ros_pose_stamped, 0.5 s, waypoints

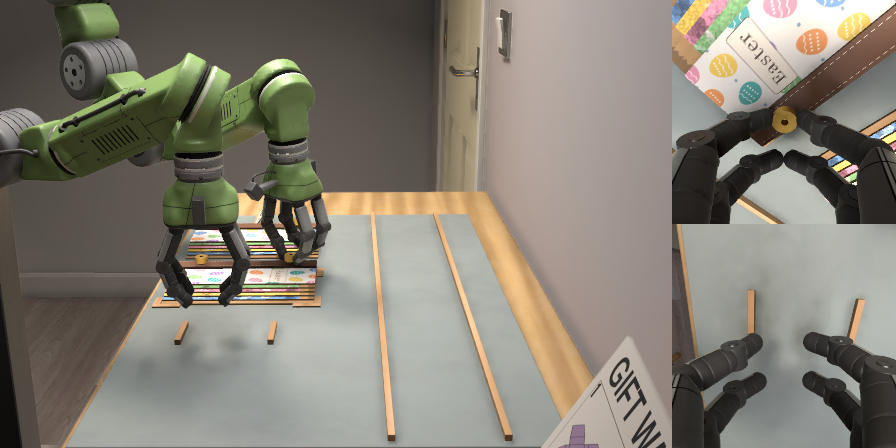R 452 -263 884, 0 0 -100, 96 28 0, 32, tips 18 -24 147, 18 24 146, -18 23 146, -18 -23 146. L 507 7 850, 5 9 -99, -85 53 0, 15, tips 19 16 146, 18 -15 146, -18 -8 143, -18 8 143. Base. Camera 814 -1230 1289, -19 94 -30, 98 19 -1
right_pose: {position: {x: 0.4517, y: -0.2629, z: 0.8837}, orientation: {x: 0.600, y: 0.800, z: -0.002, w: 0.001}}
right_gripper: {position: 0.0316}
right_thumb: {thumb_x: 0.0184, thumb_y: -0.0241, thumb_z: 0.1469}
right_index: {index_x: 0.0184, index_y: 0.0235, index_z: 0.1461}
right_middle: {middle_x: -0.0184, middle_y: 0.0234, middle_z: 0.1462}
right_ring: {ring_x: -0.0184, ring_y: -0.0234, ring_z: 0.1463}
left_pose: {position: {x: 0.5073, y: 0.0067, z: 0.8500}, orientation: {x: -0.486, y: 0.873, z: 0.025, w: 0.043}}
left_gripper: {position: 0.0150}
left_thumb: {thumb_x: 0.0187, thumb_y: 0.0157, thumb_z: 0.1464}
left_index: {index_x: 0.0184, index_y: -0.0153, index_z: 0.1464}
left_middle: {middle_x: -0.0184, middle_y: -0.0076, middle_z: 0.1432}
left_ring: {ring_x: -0.0184, ring_y: 0.0080, ring_z: 0.1432}
base: {forward: 0.0000, left: 0.0000, turn_left: 0.000}

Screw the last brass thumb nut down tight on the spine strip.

right_pose: {position: {x: 0.4515, y: -0.2626, z: 0.8838}, orientation: {x: 0.600, y: 0.800, z: -0.002, w: 0.001}}
right_gripper: {position: 0.0315}
right_thumb: {thumb_x: 0.0184, thumb_y: -0.0245, thumb_z: 0.1465}
right_index: {index_x: 0.0184, index_y: 0.0232, index_z: 0.1459}
right_middle: {middle_x: -0.0184, middle_y: 0.0235, middle_z: 0.1461}
right_ring: {ring_x: -0.0184, ring_y: -0.0231, ring_z: 0.1463}
left_pose: {position: {x: 0.5155, y: -0.0090, z: 0.8503}, orientation: {x: 0.045, y: 0.998, z: 0.001, w: 0.049}}
left_gripper: {position: 0.0000}
left_thumb: {thumb_x: 0.0187, thumb_y: 0.0062, thumb_z: 0.1434}
left_index: {index_x: 0.0184, index_y: -0.0009, index_z: 0.1415}
left_middle: {middle_x: -0.0184, middle_y: -0.0027, middle_z: 0.1418}
left_ring: {ring_x: -0.0184, ring_y: 0.0032, ring_z: 0.1423}
base: {forward: 0.0000, left: 0.0001, turn_left: 0.000}
